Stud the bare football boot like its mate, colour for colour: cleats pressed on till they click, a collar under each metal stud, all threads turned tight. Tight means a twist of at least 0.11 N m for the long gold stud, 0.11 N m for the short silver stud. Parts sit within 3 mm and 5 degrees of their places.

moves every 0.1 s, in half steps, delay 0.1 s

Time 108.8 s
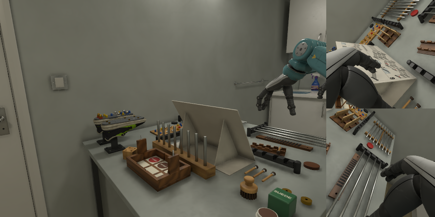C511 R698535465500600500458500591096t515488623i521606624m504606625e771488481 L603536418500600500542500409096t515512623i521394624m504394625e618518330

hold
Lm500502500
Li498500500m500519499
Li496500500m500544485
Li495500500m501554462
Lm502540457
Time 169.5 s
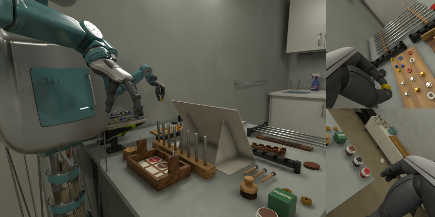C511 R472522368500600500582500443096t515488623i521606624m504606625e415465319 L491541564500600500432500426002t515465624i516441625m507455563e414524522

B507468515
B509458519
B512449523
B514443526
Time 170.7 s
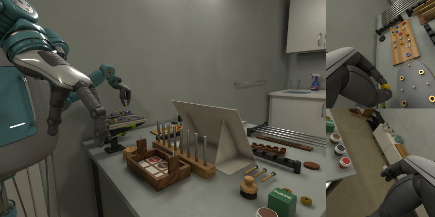C511 R463522320500600500592500461096t515488623i521606624m504606625e417465263 L440540517500600500449500414002t515465624i516441625m507455563e374524462

B506475512
B503485507
hold
hold
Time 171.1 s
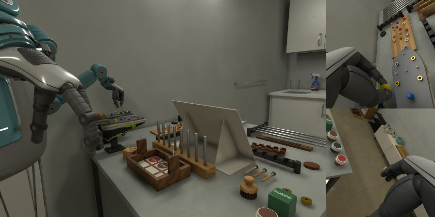C511 R463522313500600500593500464096t515488623i521606624m504606625e419465253 L433540509500600500452501412002t515465624i516441625m507455563e368524450

hold
hold
hold
hold
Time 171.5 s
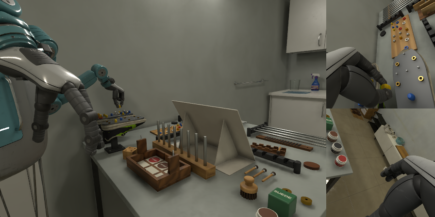C511 R463522314500600500593500464096t515488623i521606624m504606625e419465253 L434541509500600500452500412002t515465624i516441625m507455563e368524450

hold
L485508493500498500500
L470518482500494500500
L460528477500492500500
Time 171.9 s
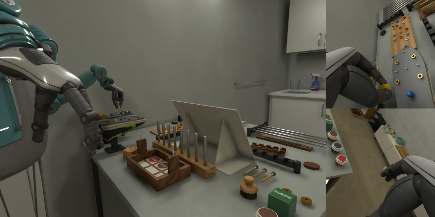C511 R463522314500600500593500464096t515488623i521606624m504606625e419465253 L432542508500600500453500412002t515465624i516441625m507455563e368525449

L460536477500492500500
L473542484500494500500
L487540493
L498524498
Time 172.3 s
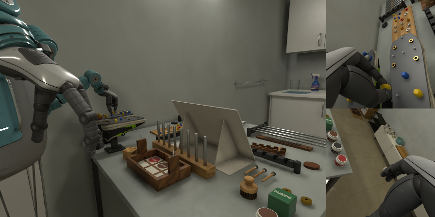C511 R462522314500600500593500464096t515488623i521606624m504606625e419465253 L425549504500600500457500410002t515465624i516441625m507455563e362528440

hold
L500502500t503488496
hold
hold
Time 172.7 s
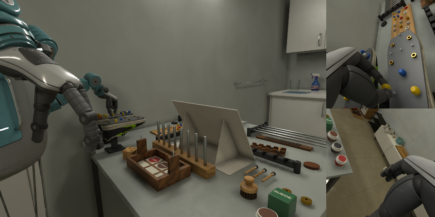C511 R462522314500600500593500464096t515488623i521606624m504606625e419465253 L425551504500600500457500409002t516465624i516441625m507455563e362529438

L500512498
L500524498
L500524498
L500518500
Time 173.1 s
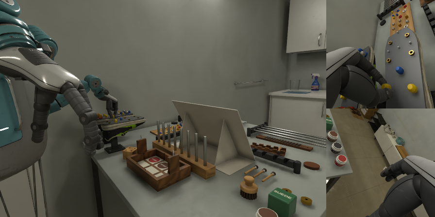C511 R462522314500600500593500464096t515488623i521606624m504606625e419465253 L425555504500600500457500409002t517465624i516441625m507455563e362530437

L500512500
L500510500
L500508500t500488496
L500506500
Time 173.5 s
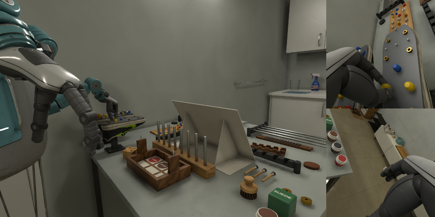C511 R463522314500600500593500464096t515488623i521606624m504606625e419465253 L425557504500600500457500410002t517465624i516441625m507455563e362530436

L500504500
L500504500t501491498i501508498
L500504500t500497499i500503499
Lt501500500i500499500
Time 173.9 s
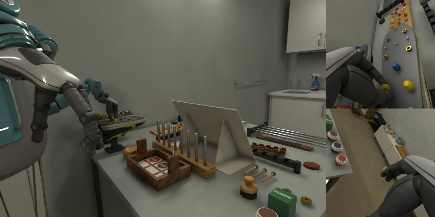C511 R462522314500600500593500464096t515488623i521606624m504606625e419465253 L424558504500600500457500409002t516465624i516441625m507455563e362531435

Lt500501500
Lt501502500i500499500
Li500499500
hold
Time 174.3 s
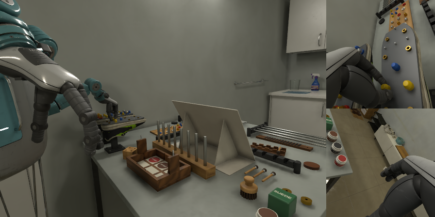C511 R462522314500600500593500464096t515488623i521606624m504606625e419465253 L424558504500600500457500410005t516467624i516439625m507455563e362531435

hold
L500498500t500502500i500499500m500500503
L500488500t499502500i500498500m500501506
L500478502t499502500m500501504
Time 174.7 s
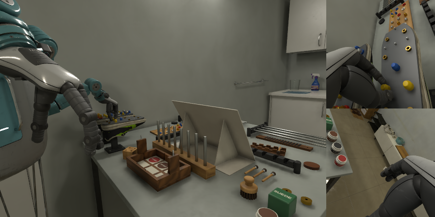C511 R463522314500600500593500464096t515488623i521606624m504606625e419465253 L425558504500600500457500409007t516468624i516438625m507455565e362531435

L503476508i499499500m500501506
L507478511m499501505
L509486517m499500505
L508494521
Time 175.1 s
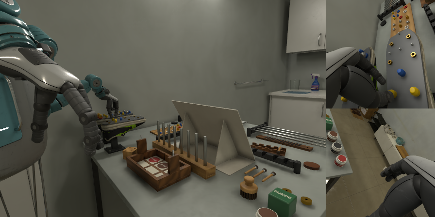C511 R462522314500600500593500464096t515488623i521606624m504606625e419465253 L426553506500600500457500410008t516470624i515437625m506457572e363529438

L505498516
Lm500500501
hold
hold
L500504500
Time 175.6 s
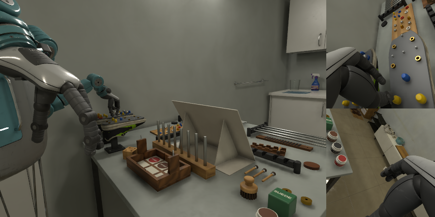C511 R462522314500600500593500464096t515488623i521606624m504606625e419465253 L426553508500600500457500409008t516470624i515437625m506457574e364529441

L500510500
L498516500
L496518500
L496524502
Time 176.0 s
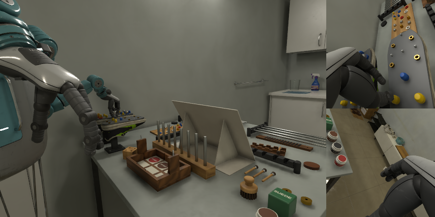C511 R462522314500600500593500464096t515488623i521606624m504606625e419465253 L426554508500600500457501410008t516470624i515437625m506457574e364529440

L496530502
L494534504t498502501
L494536504
L494536504498498502500
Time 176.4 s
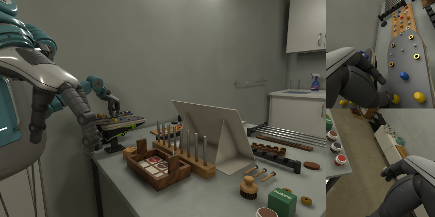C511 R462522313500600500593500464096t515488623i521606624m504606625e419465253 L426554508501600501457501410007t517469623i515437625m506457574e364529440

hold
Lt497503502
Lt496503502
hold
L496530502
L498516500t496503501
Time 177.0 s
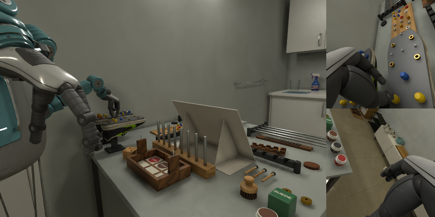C511 R462522313500600500593500464096t515488623i521606624m504606625e419466253 L426554508501600500457500410007t516469624i515437625m506457574e365529441

L500504500t496504501
L500494500t496504501
L504482504t497506500i500498500
L513468511502496500500t499504500
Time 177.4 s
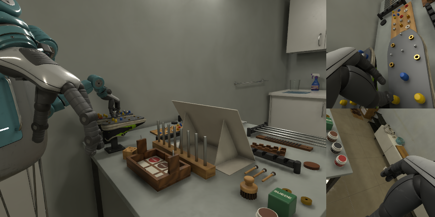C511 R463522314500600500593500464096t515488623i521606624m504606625e419466253 L426554508500600499458499409009t513471625i515437625m506457574e365529441

L524464520502488500500t502500499
L535468531500476500500
L541470539500470500500
L544468541500466500500
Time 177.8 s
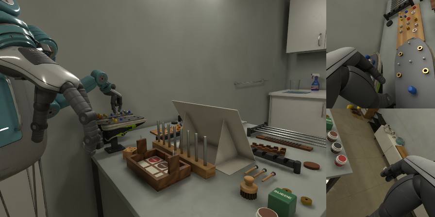C511 R462522314500600500593500464096t515488623i521606624m504606625e419465253 L431547512500600500466500406012t514473624i515435625m506456574e370528447

L544468541500466500500t501499500
L544470541500466500500
L541478537502472500500
L537486533502480500500
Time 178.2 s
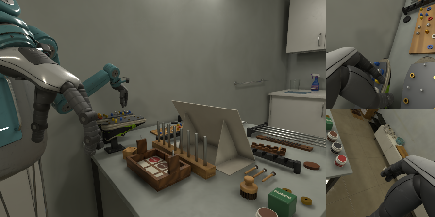C511 R462522314500600500593500464096t515488623i521606624m504606625e419465253 L440541521500600499490499401011t515472624i515435625m506456574e385524457

L526494522500490502500
L511498511500496500500
hold
hold
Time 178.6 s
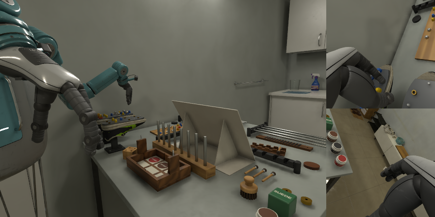C511 R463522314500600500593500464096t515488623i521606624m504606625e419465253 L445539526500600499500499400011t515472624i515435625m506456574e392521461

hold
hold
B498505498
B495514494
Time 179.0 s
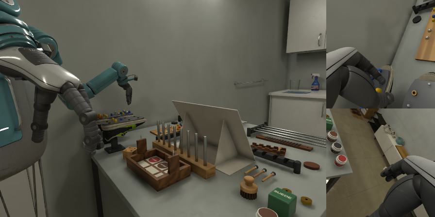C511 R463522314500600500593500464096t515488623i521606624m504606625e419465253 L445539526500600500500500400011t515472624i515435625m506456574e392521461

B491523489
B488532484
B485540480
B482547477
